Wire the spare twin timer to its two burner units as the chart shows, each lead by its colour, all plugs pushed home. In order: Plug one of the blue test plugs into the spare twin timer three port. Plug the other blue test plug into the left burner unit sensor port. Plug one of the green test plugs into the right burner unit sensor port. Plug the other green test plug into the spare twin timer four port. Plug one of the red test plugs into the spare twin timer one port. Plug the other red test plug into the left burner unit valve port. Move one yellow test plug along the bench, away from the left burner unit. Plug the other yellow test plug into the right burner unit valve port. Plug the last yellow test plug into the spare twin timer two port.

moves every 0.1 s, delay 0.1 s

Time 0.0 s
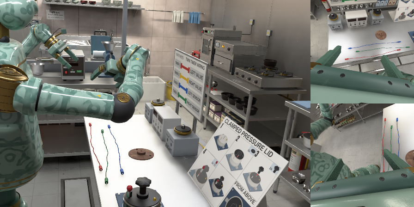C517 R451586583439561551578535551110e476580488 L401584664574567504493514401110e318601640

hold
R500503500 L500502500
R500510500e504503497 L500510500e494503499
R500518500e507509496 L500519500e491510499
R501525500e508516496 L501525500e493517498
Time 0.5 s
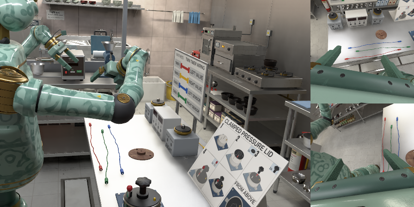C517 R451590583439561551578535551110e477582487 L401588664574567504493514401110e316603640

R501527500e507518496 L501526500500500500500e495520497
R500526499e506519497 L500526499e496520497
R499522499e506518498 L499522499e497519498
R499516499e507515499 L499517500e498517500
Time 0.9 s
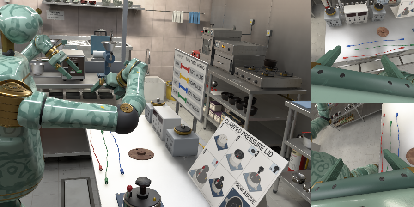C517 R451601583439561551578535551110e480590486 L402599664574567504493514401110e314612639

R499509499e506509499 L499510499e499512501
Re503503499 L499502499e499504501
R499498499
hold
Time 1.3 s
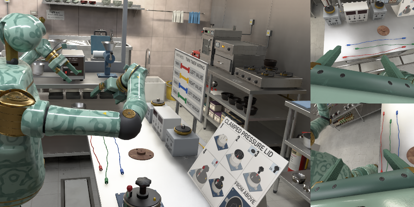C517 R451603583439561551578535551110e481592486 L402601664574567504493514401110e314614639

hold
L500501500
B500501500
B501504499
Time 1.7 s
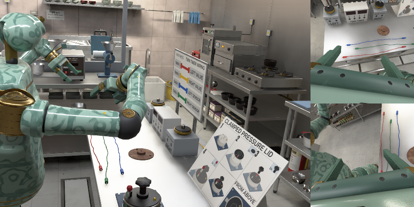C517 R451603583439561551578535551110e481592486 L401601664574567504493514401110e314614639

B502509499
B502514498
B503519498
B504523497
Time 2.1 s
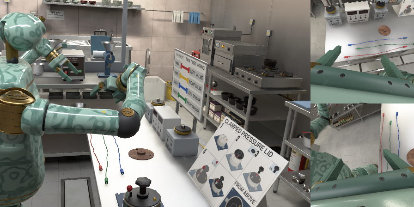C517 R450603587439561551579535551110e480592491 L401601670574567504492514401110e313614645

B504527496
B505532496
B506536495
B507540495
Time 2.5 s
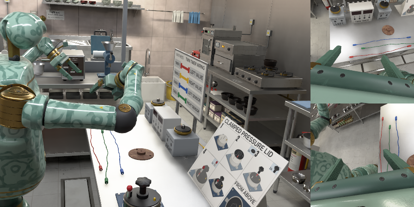C517 R447603599440561552579535550110e476592502 L399601682574567503491514401110e311614658

B507544494
B508547494
B508550493
B509553493
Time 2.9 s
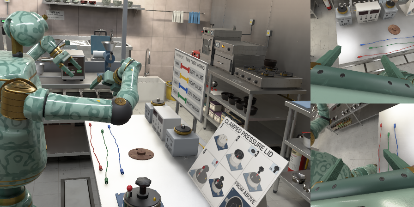C517 R444603617441561553580535548110e471592519 L398601700574567502489514402110e309614678

B509555493
B509557493
B510559492
B510560492
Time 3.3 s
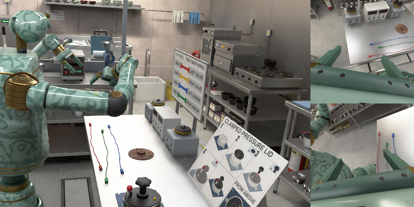C517 R440603639442561554581535547110e466592540 L396601723574567500487514402110e307614703

B510561492
B510561492
B511561492
B510561492
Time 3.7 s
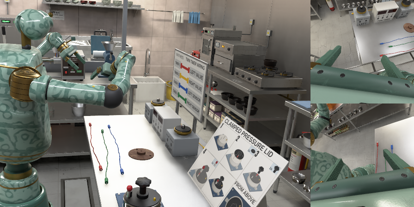C517 R437603662443561556582535545110e460592563 L395601748574567498485514402110e305614730

B510561492
B510559492
B510558492
B509556493
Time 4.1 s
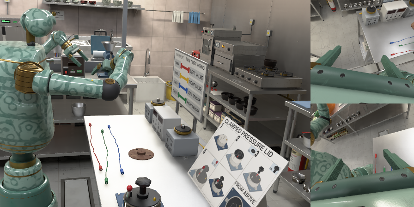C517 R434603688445561557583536542110e455592586 L394601775574567496482514403110e304614756

B509554493
B509551493
B508548494
B507544494
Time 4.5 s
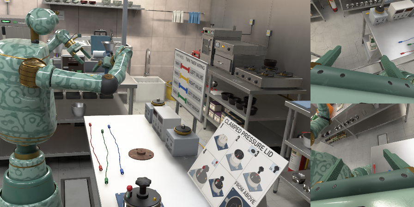C517 R433603705446561558584536541110e451592605 L394601793574567495481514403110e304614778

B507541494
B506538495
B505534496
B505529496
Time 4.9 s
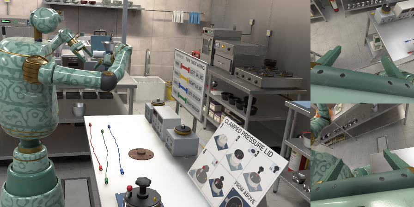C517 R432603720447561559585536540110e449592620 L394602808574567494479514403110e304614795

B504525497
B503520498
B502515498
B502511498
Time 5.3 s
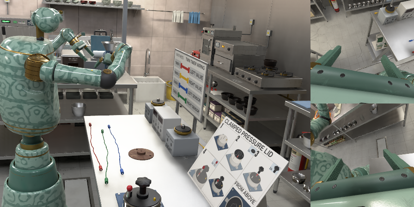C517 R431603728447561559585536539110e447592628 L394602817574567493479514403110e304614804

hold
hold
hold
hold
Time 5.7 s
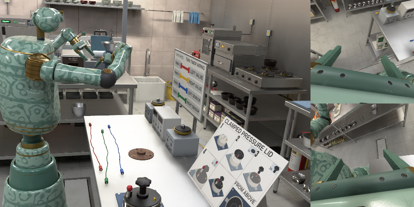C517 R431603729447561559585536539110e447592629 L394601817574567493478514403110e304614805

hold
hold
hold
hold
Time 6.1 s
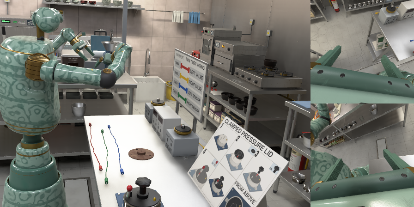C517 R431603729447561559585536539110e447592629 L394601818574567493478514403110e304614805

R500500499
R500505498501499499500e500500496
R501512495503496498500e501498491
R502521490504494497500e501497484
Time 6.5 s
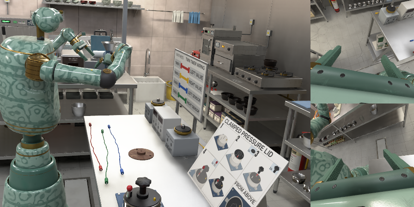C517 R431606728447561559585534542110e447592627 L394601818574567493478514403110e304614805

R504530485506494496500e501496478
R507537480508494496500e500495471
R510543474509496497500e499494466
R515547469510499497500e497494463
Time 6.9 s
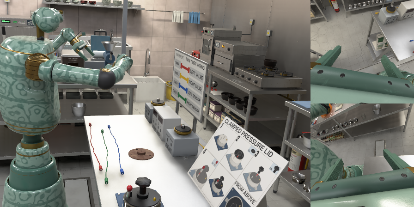C517 R434621720445557561582524551110e447590616 L394601817574567493478514403110e304614805

R519549463510503496500e495494461
R521551458509507495500e492494459
R523552454507510494500e490494460
R523550451504512493500e488495462
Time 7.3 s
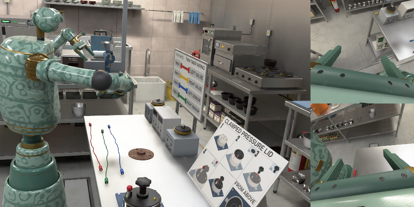C517 R443645700458553574589510544110e443588599 L394601817574567493478514403110e304614805

R521547451502513493500e487496465
R517542453500513493500e488496472
R513535459498511494500e489496477
R508526468497509495500e491497482
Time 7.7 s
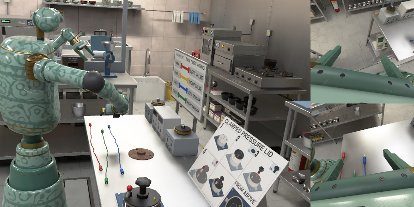C517 R449662682477556579596501528110e437587587 L394601817574567493478514403110e304614805

R504516480497505497500e495498490
R502507491498502499500e498499496
Re500499500
hold
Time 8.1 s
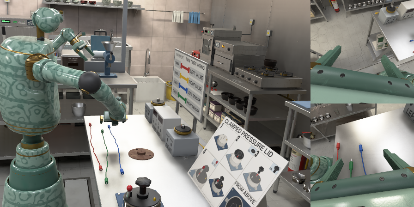C517 R450665678480558579597500524110e436586584 L394601817574567493478514403110e304614805

R499499500
R499500500500500500460
R497503506500500500460
R494508515500500500460
R491512522500500500460
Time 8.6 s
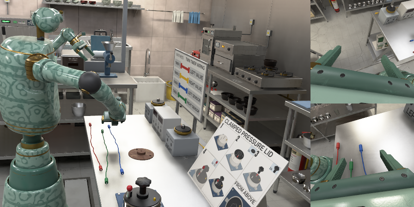C517 R448666681480558579597500525068e437588586 L394601817574567493478514403110e304614805

R490514525500501500466
R489515524
R490515523
R493515518
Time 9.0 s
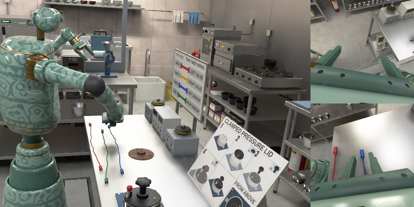C517 R445672690480558579597501524034e440594594 L394601817574567493478514403110e304614805

R495514512
R497512507
R498510504
R499506502
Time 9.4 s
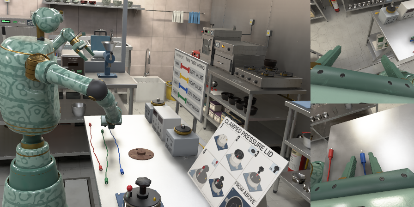C517 R443678695480558579597500524034e441599598 L394601817574567493478514403110e304614805

R500502501
R500501500
hold
R500501500500500499465
hold
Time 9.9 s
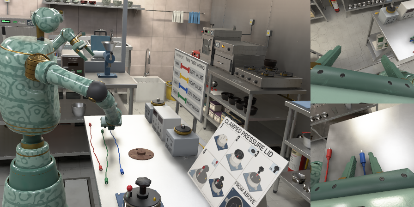C517 R443678695480558579597500524034e441599598 L394601817574567493478514403110e304614805

hold
hold
hold
hold
R503489496502504500500
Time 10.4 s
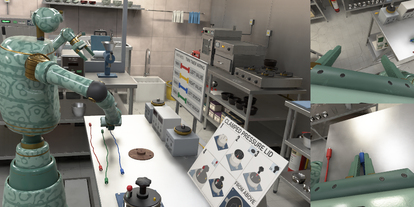C517 R443678695481558579597500524012e441599598 L394601817574567493478514403110e304614805

R507477491504507501500
R512472488505512501500
R517474489504516501500
R521479491503518501500
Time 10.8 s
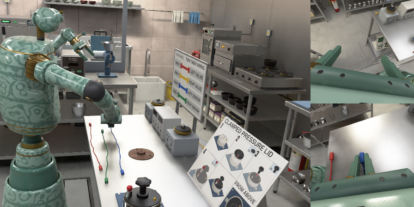C517 R448669691494554584600500508012e437596588 L394601817574567493478514403110e304614805

R523484493502518500500
R523486493502519500500
R523487493502519500500
R523489492502519500500
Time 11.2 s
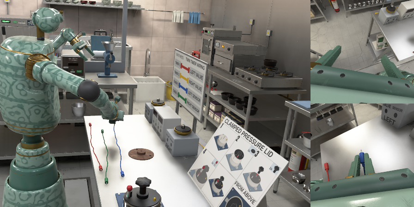C517 R457663688516552584598500481012e434595582 L394601817574567493478514403110e304614805

R523490492501519499500e493506491
R522491492501520499500e494506493
R522493491500519500500e496506496
R523494491500519500500e498506499
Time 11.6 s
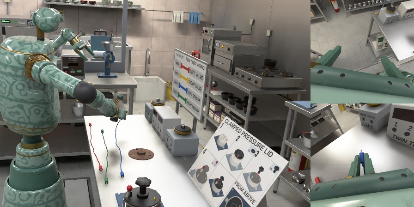C517 R467659684539551577589500454012e431597579 L394601817574567493478514403110e304614805

R522496491500519500500
R522498491500519500500
R522500490499519501500
R522501490499519501500
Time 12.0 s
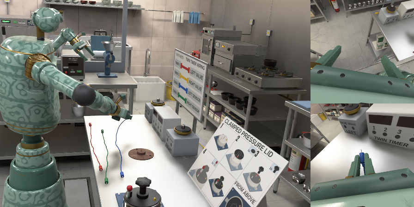C517 R475658680556551565576500435012e432599580 L394601817574567493478514403110e304614805

R521502490499520501500
R521504490499520501500
R522505490499519501500
R524506491499519502500
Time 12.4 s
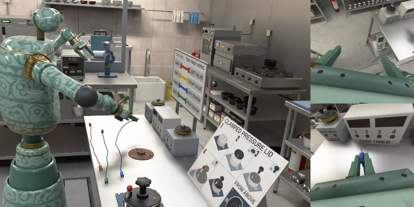C517 R485660675572553544552500414012e434603585 L394601817574567493478514403110e304614805

R525508493499518502500
R527512496498516502500
R528514499499513502500
R524513501499509502500
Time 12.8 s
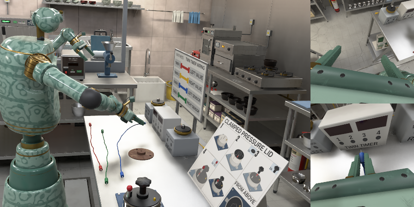C517 R497665673579556525531500405013e437607593 L394601817574567493478514403110e304614805

R518510502499505502500
R509505502
R503501501
hold
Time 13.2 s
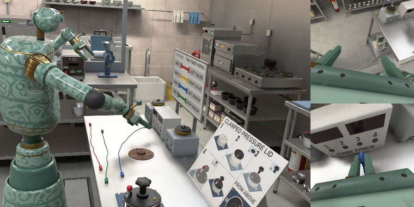C517 R502668673579558521526500403013e439608597 L394601817574567493478514403110e304614805

hold
R505500503500501501500
R510501505
R510500505
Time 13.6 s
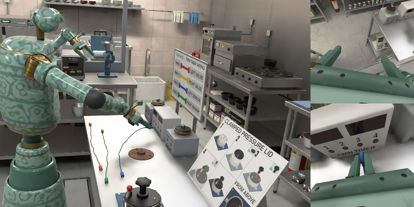C517 R504668674578559521525500403013e439608599 L394601817574567493478514403110e304614805

R509500503500500501500
R508499502
R508499502500500500500
R508499502
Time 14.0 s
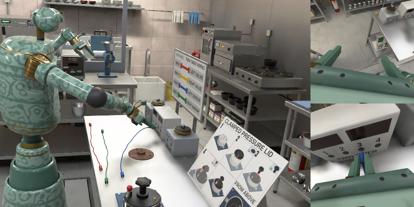C517 R507668675578559520525500403012e440607602 L394601817574567493478514403110e304614805

R509499503
R510499504
R510499503
R509499503
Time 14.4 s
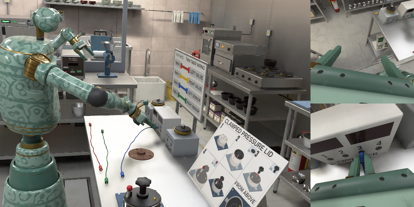C517 R509668676577560520525500403012e441607603 L394601817574567493478514403110e304614805

Re502496504
hold
hold
R501499501
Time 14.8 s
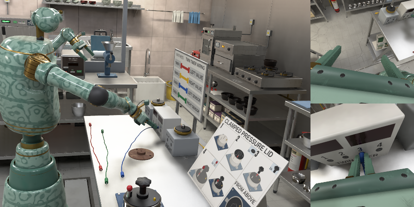C517 R510668676577560520525500403012e441606604 L394601817574567493478514403110e304614805

R498499500
R498499500
R498499500
hold
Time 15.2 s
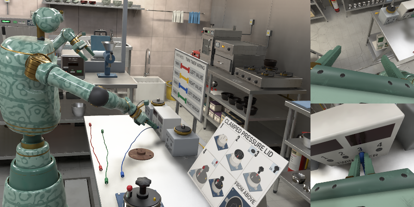C517 R510668676578559520525500403012e441606604 L394601817574567493478514403110e304614805

hold
R498499500500500500522
hold
hold
hold
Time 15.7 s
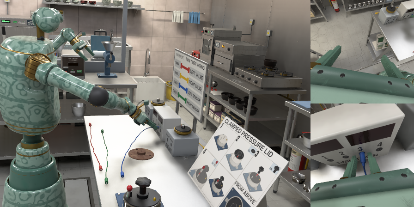C517 R510668676578559520525500403034e441606604 L394601817574567493478514403110e304614805

hold
hold
hold
R493489497501500498500
R487480492501502496500
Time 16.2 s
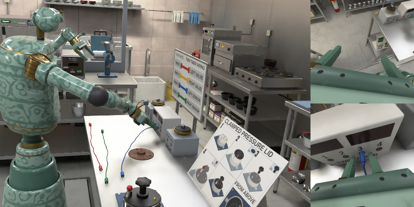C517 R509667676578558520525500403034e441606602 L394601818574567493478514403110e304614805

R483478481501507496500
R484483469501512496500
R486489461501517497500
R489495458500519497500
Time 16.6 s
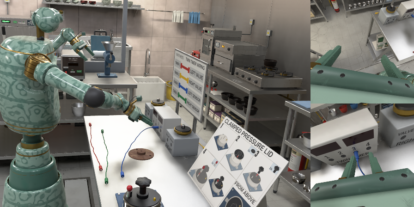C517 R501659663584553506507501400034e438606594 L394601817574567493478514403110e304614805

R490498458500520498500
R489499457500520498500
R489499457499520498500
R489498457499520498500
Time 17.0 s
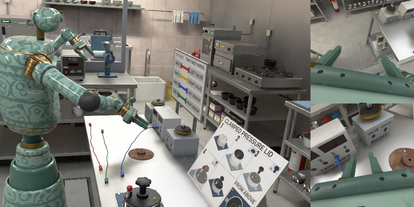C517 R497658647585551485482500402034e434609588 L394601817574567493478514403110e304614805

R488499457499520499500e493504490
R488499457499520499500
R488498457500520499500
R487498457500521499500
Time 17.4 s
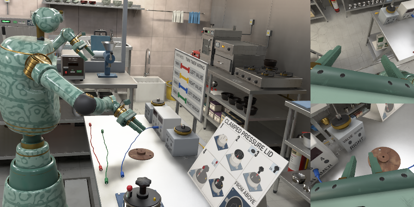C517 R491657630578550462456501410034e430611583 L394601817574567493478514403110e304614805

R487499457499521500500
R487499457499520500500
R486499458500520500500
R486499458500520500500
